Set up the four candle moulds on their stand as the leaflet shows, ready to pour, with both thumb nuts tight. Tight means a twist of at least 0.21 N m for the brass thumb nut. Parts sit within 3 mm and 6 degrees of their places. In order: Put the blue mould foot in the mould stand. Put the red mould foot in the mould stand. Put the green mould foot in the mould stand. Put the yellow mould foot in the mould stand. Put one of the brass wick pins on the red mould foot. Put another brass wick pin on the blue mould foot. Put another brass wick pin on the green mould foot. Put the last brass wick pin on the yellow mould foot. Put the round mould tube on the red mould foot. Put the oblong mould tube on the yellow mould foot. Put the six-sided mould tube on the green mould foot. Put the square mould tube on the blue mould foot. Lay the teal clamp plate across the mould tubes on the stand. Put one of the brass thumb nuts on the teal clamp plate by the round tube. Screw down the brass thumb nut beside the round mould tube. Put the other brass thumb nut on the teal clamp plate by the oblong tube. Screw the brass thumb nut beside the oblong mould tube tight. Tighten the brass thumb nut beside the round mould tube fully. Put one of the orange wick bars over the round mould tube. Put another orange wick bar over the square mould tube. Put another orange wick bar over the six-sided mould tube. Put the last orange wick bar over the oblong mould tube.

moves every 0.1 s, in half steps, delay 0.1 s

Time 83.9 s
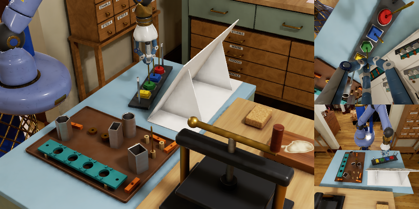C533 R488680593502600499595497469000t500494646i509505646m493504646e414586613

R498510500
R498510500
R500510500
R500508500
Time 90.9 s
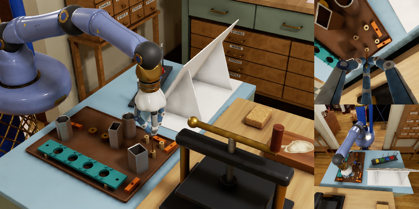C533 R492685491500600500596500473003t500490647i509505647m492504647e434619548

Rt500502498i496498497m504498497
Rt500505496i492496494m508496494
hold
Ri493497496m507496496
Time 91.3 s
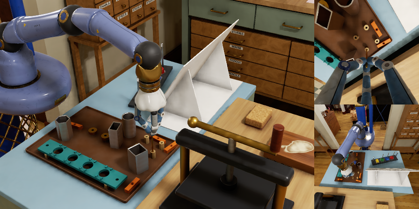C533 R492685491500600500596500473001t500491646i508504646m493504647e434619548

Rt500504498
hold
Ri494496497
hold
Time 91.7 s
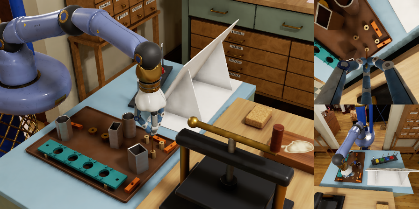C533 R492685491500600500596500473001t500491646i507504646m493504647e434619548

hold
R500496500
hold
R500496500
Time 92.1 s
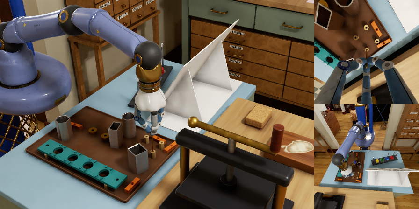C533 R492685491500600500596500473001t500491646i508504646m493504647e434619548

R500496500
R498492500
R498478500
R500458502
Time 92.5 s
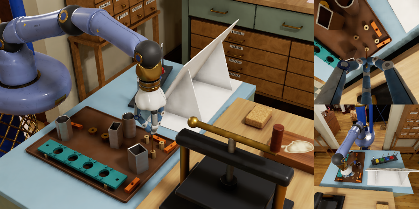C533 R492684491500600500596500473001t500491646i508504646m493504647e434619548

R499430508
R498412520
R495418550500498500500
R492440580e497422584
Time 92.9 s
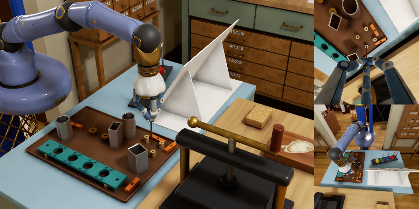C533 R492668494500600500596500473001t500491646i508504646m493504647e431611551

R490460601500498500500
R489476609500498500500
R487482611500496502500
R487482611500496502500
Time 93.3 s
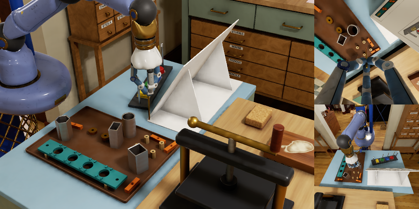C533 R490661515501600500597499475001t500491646i508504646m493504647e428594573

R489482609
R489482609502498500500
R489482609502496500500e463464567
R489482611500496502500e461470562
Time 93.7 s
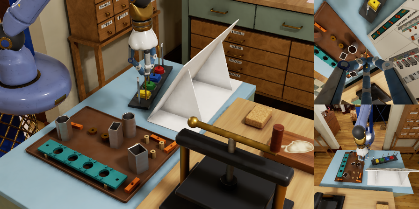C533 R488658536502600499597498477001t500491646i508504646m493504647e421586584

R489484609500496502500e458472554
R489484609
R489488607502498500500
R489502605500496500500
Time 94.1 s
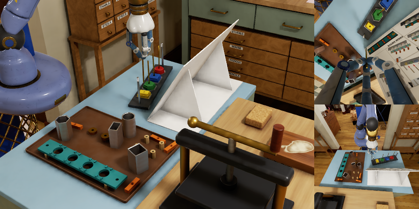C533 R485654562502600499598498480001t500491646i508504646m493504647e410578598

R490538579
R495572552
R498586524
R499576508e523518514
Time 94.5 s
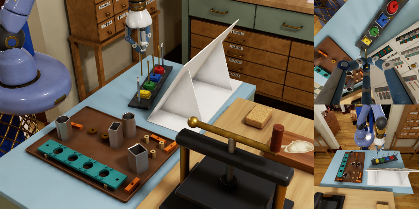C533 R483664577502600499598498481001t500491646i508504647m493503647e409579604

R498556500
R500536500
R498518498
hold
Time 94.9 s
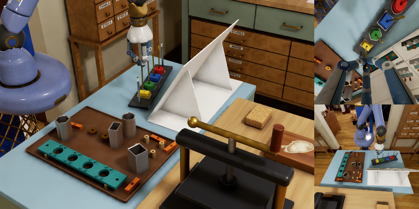C533 R483674578501600499598498481001t500491646i508504647m493503647e412581605

R500500500
Ri493497496m506496496
hold
hold
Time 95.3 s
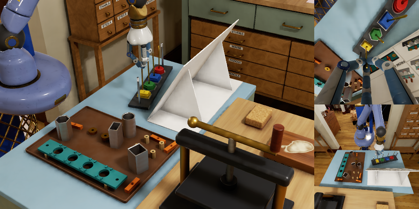C533 R483675578502600499598498481001t500491646i508504646m493503646e412581605

hold
R500500500
R502506502500500498500
R502510502
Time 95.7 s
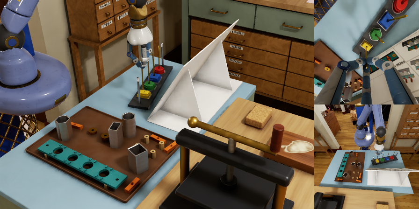C533 R483675578502600499598498481001t500491646i508504646m493503646e412581605

R502510500500500498500
R500510500
R500510500
R500510500
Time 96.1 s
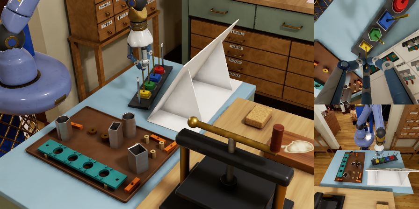C533 R484678578503600499598497481001t500491646i508504646m493503646e413582605

R500512500
R500512500
R500510500
R500510500
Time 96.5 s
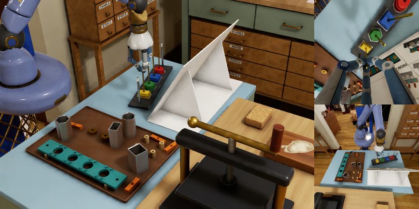C533 R484680578503600499598497481001t500491646i508504646m493503646e413582605

R500510500
R500510498
R498510498
R498508500
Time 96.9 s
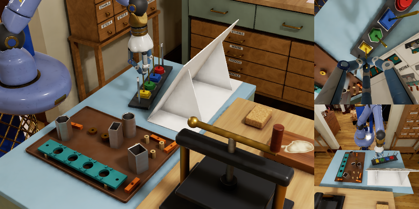C533 R484683578503600499598497481001t500491646i508504646m493503646e414583605

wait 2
Rt500503498i495497497m505497497
Rt500501499i498499499m502499499
Rt500499500i501500500m499500500
Rt500499500i501501500m499501500
Rt500498500i502501500m498501500
Rt500498500i502501500m498501500
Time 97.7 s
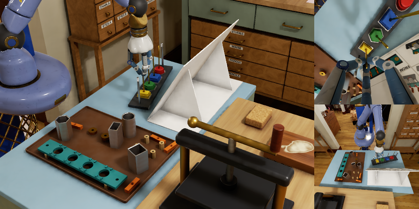C533 R484683578503600499598497481006t500488646i510505646m491504646e414583605

Rt500497500i503502500m497502500
Rm496502500
Ri502502500m497502500
Rm498502500
R500496500t500497501i503502500m497502500
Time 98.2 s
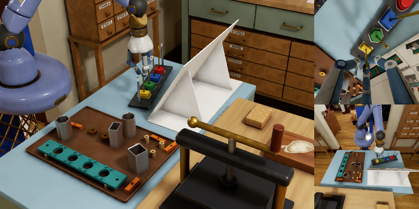C533 R484683578503600499598497481012t500486646i512507646m488507646e414583605

R500482498t500491501i507504500m493505500
R498464496t500486500i512507500m488507500
R497438486t500483500i515509500m485509500
R495422469500502500500e475480485
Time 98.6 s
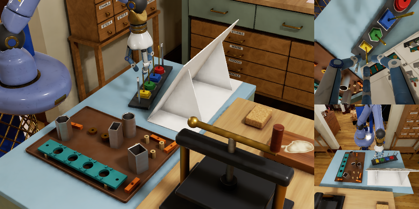C533 R483678577503600499598497481032t500475646i520512646m479512646e413582605

R488432440500506500500t500493500e484484478
R482456418500506502500e497492470
R480486403502508504500e512500465
R480508401502508502500e522508464
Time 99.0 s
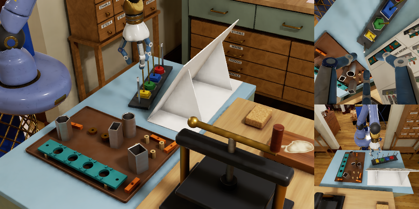C533 R480666561502600500597498477052t500465647i529517646m470517646e410579598

R480520401500508502500
R478524401500508502500
R478526401500508502500
R480526401500508502500
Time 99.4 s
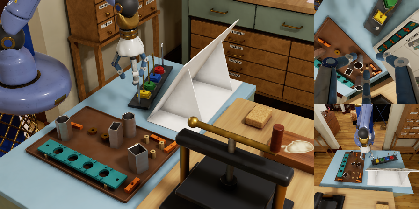C533 R476671540501600501596499471053t500465646i530517646m470517646e416582589

R482532406498508502500
R483542416498506500500
R489554449498504500500
R494560479e525526489
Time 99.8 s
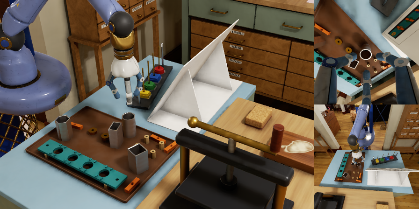C533 R472678524500600500594500467053t500465646i530517646m470517646e421586581

R498550496e520520500
R500532500
R498516500
hold
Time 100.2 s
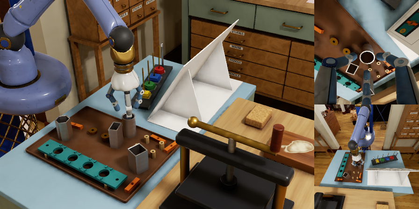C533 R472688522500600500594500467053t500465646i530517646m470517646e425590579

hold
hold
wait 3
R502514502
R504530502502502500500
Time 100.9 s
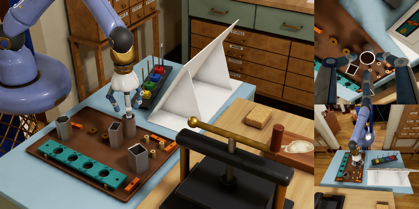C533 R472689522500600500594500467053t500465646i530517646m470517646e426591579

R504534500
R500526498500500498500
R498516500
hold
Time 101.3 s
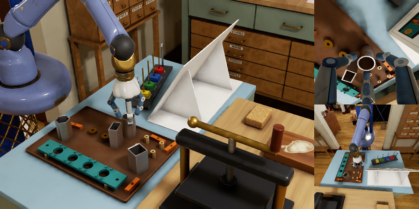C533 R472695523500600500594500466053t500465646i530517646m470517646e427593578

R500500500
Rt500503500i498499500m502499500
Rt500508500i493496500m507496500
Rt500501500i499499500m502499500
Rt500506499i492495498m508495498
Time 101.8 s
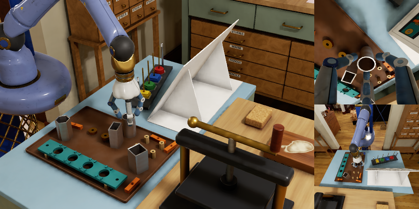C533 R473695523501600500594500466044t500470647i526515646m474515646e427593578

Rt500504500i497498500m499500500
Rm499500500
Rt500504498i495497498m506497498
Rt500509496i487493494m516491494
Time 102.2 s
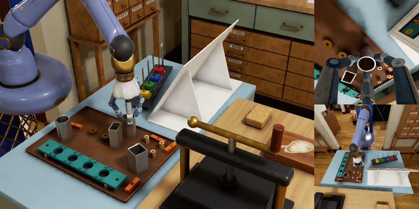C533 R472695523501600500594500466042t500472647i525514647m473515646e427593578

Rt500514494i481489491m521488491
Rt500513495i482490492
R500496500m519490492
R500480500i482491492
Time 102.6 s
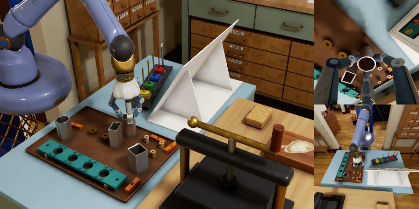C533 R473695523501600500594500466039t500473646i524513646m476513646e427593578

R500458500
R502428504
R505406515e472470519
R509400533e469468529
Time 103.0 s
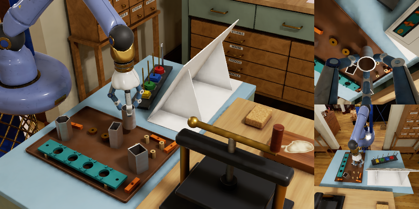C533 R473684523501600500594499466039t500473646i524513646m476514646e424589579

R513408552e468470533
R519424570
R523442587502498502500
R526458599
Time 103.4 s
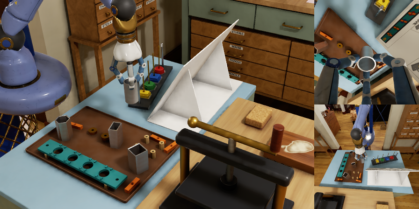C533 R476666535501600500594499466039t500473646i524513646m476513646e417582586

R526470603i481492492
R525476605
R527480605e488498543
R527480605500498500500e492502543
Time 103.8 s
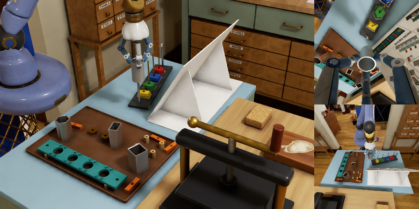C533 R482659560500600500594500467038t500473646i523513646m476513646e412579597

R527478605e494502540
R525478605502498500500e497504534
R527478605e500508534
R527480605
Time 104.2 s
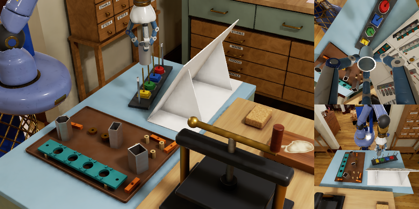C533 R487655580500600500595500468038t500473646i523513646m476513646e410580604

R527480605m520491491
R527478605500498500500
R528480603
R526496603502498500500
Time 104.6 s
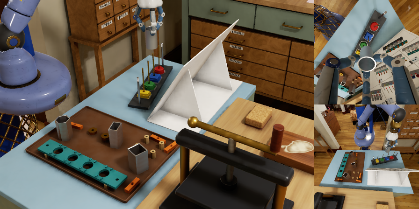C533 R494650606500600500595500469038t500473646i524513646m476514646e413584613

R524516599
R520550578e520536536
R515582552e516534536
R507600525
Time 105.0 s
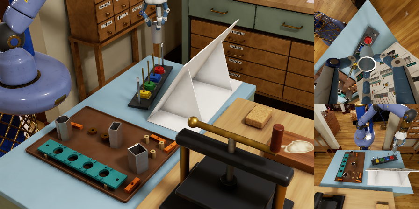C533 R498660623499600500595501469038t500473646i524513646m476514646e417592620

R501604508
R498596498
R498580498i481493491m520492491
R500558498
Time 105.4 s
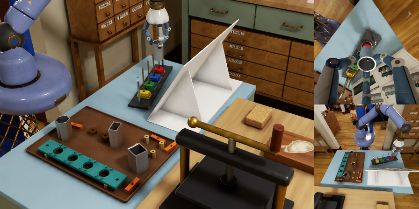C533 R498678624499600501595501469038t500473646i524513646m476514646e419596623

R500536498
R498518498
hold
R500498500
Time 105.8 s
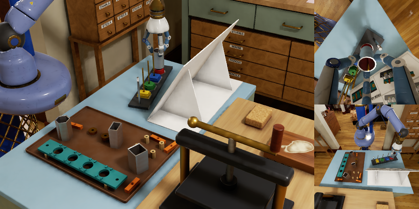C533 R498685624499600501595501469038t500473646i524514646m476514646e421598623

hold
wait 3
R500500500
R500504500498500500500
R498508500
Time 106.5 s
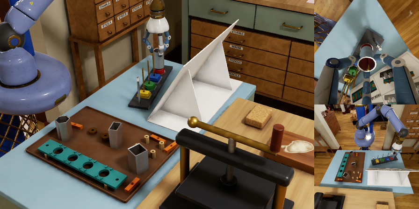C533 R498686624500600501595501469038t500473646i524514646m476514646e421598624

R498510500498502498500
R500510498
R500510500498500500500
R500510500i480493492
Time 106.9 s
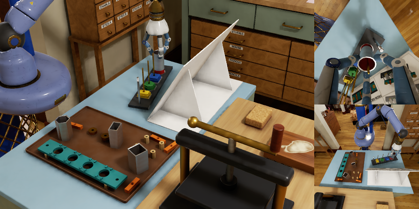C533 R498688623500600499595500469038t500473646i524514646m476514646e421599624

R500510500
hold
R500502500
hold
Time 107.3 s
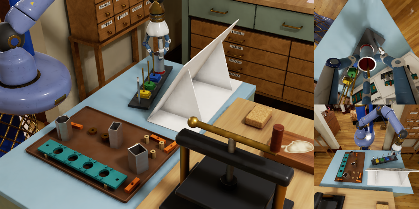C533 R498689624500600499595499469039t500473646i524514646m475515646e421599625

hold
Rt500506498i489496496m511496496
Rt500499500i499500500m501500500
Ri501500500m499500500
Rt500499500i501501500m499501500
Rt500498500i501501500m499501500
Rt500497500i502502500m498501500
Rt500497500i502502500m498501500
Ri502501500m498501500
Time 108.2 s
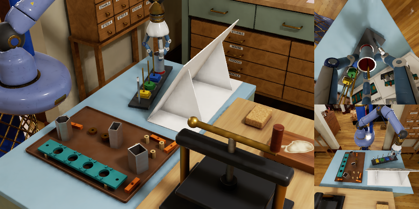C533 R498690624500600499595499469047t500469646i527516646m472516646e421600625

Rt500498500i502501500
Rm499501500
R498490498t500498500i502500500
R498470498e492492501
R495446485500502500500e484480494
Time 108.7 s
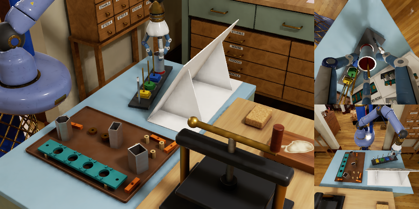C533 R498687623500600499595499469051t500466646i529517646m471517646e421599625

R489424467500504500500e478464482
R480426438500508500500e475456469
R473448415502512500500e477458466
R468476398500514502500t500499500m500499500
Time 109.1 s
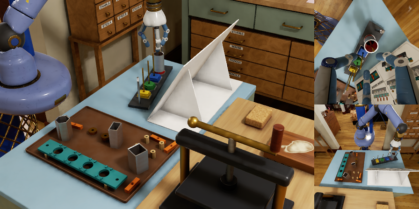C533 R495673611501600500593499464052t500466646i530517646m471517646e415590619

R465496392500512502500t500503500i495497499m506496499
R465506390500512502500t500501500i499500500m501499500
R465508392500514502500t500502500i497498500m504498499
R465508392498514500500t500508498i490494497m510494496
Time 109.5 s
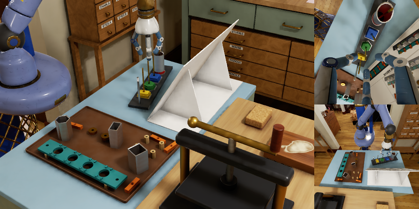C533 R487674588500600500589500455047t500468646i527516646m474515646e413584611

R465506392498514500500t500500501i499500500m501500500e499488468
R465506392500514502500t500499501i503502501m496502501e505494468
R465506392500514502500e510496463
R465508392500514500500m496502501e510498459
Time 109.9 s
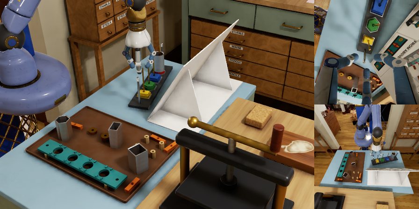C533 R480675565500600500584500446045t500469646i527515646m474515646e414582603

R465508392498514500500
R465506390498514500500
R467506390500512500500
R465506392500512500500
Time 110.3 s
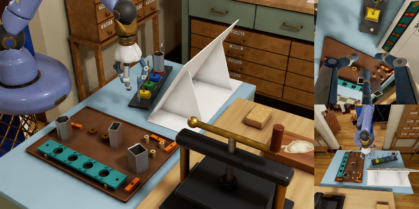C533 R472677542500600500578500438047t500469646i528516646m473516646e417583592

R465508392498514500500e523516452
R465508392498514500500
R467508392500514500500
R471516407500512500500
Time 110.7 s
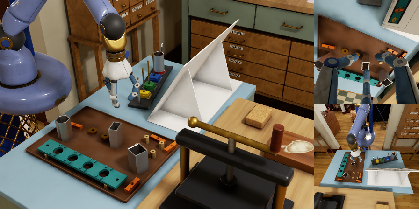C533 R465678519500600501572500430047t500469646i528516646m473516646e421586580

R479534433498508500500
R488542463498504500500
R493540485
R496526496
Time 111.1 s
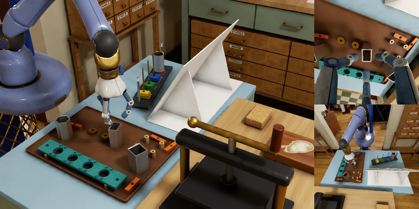C533 R462685509500600501569501428047t500469646i528516646m473516646e424590574

R500512500
hold
hold
hold
hold
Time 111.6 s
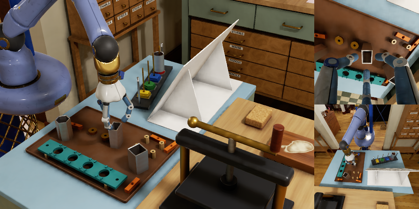C533 R462688509500600500569500428047t500469646i528516646m473516646e425591573

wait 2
R500516500
R500530500
R500534498e514516499
R500528500
